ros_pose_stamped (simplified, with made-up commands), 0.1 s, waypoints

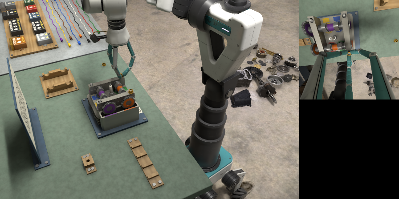R 363 -188 132, 0 0 -100, -72 -69 0, 9, tips 0 -11 199, 10 5 199, -9 5 199. Camera 760 571 777, -42 -60 -68, -82 57 0
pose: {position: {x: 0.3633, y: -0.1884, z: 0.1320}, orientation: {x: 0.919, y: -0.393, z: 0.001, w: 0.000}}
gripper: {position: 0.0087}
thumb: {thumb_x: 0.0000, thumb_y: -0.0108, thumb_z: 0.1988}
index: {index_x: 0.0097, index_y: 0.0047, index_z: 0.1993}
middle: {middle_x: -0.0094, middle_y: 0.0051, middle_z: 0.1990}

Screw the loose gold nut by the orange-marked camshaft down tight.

pose: {position: {x: 0.3633, y: -0.1889, z: 0.1319}, orientation: {x: 0.683, y: -0.730, z: 0.000, w: 0.000}}
gripper: {position: 0.0000}
thumb: {thumb_x: 0.0000, thumb_y: 0.0035, thumb_z: 0.1938}
index: {index_x: -0.0112, index_y: -0.0044, index_z: 0.1908}
middle: {middle_x: 0.0092, middle_y: -0.0051, middle_z: 0.1910}
